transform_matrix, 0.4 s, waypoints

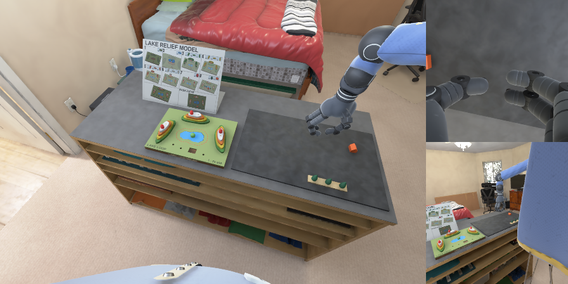R 746 -314 105, -1 2 -100, -12 99 2, 23, tips 0 -24 159, 15 22 160, -15 22 160. Base. Camera 132 8 718, 61 13 -78, 20 -98 -1
matrix: -0.993 -0.117 -0.006 0.746 -0.117 0.993 0.020 -0.314 0.003 0.021 -1.000 0.105; gripper: 0.023; thumb: 0.000 -0.024 0.159; index: 0.015 0.022 0.160; middle: -0.015 0.022 0.160
base: 0.000 0.000 0.000

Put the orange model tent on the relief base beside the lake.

matrix: -1.000 -0.025 -0.003 0.761 -0.025 1.000 0.007 -0.459 0.003 0.007 -1.000 0.086
